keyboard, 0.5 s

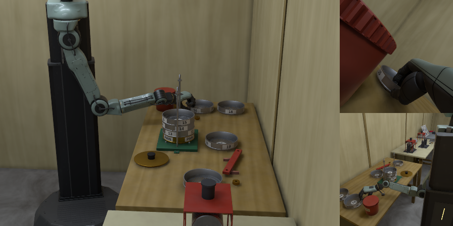R 121 955 2647, 46 82 34, 66 -57 49, 4, tips 20 44 148, 30 67 149, 8 67 149, -13 48 76. Base. Camera 985, 0 35 94, 100 0 0

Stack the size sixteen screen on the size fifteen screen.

> a30 r59 s37 e1 x4 ring 0 1 -4
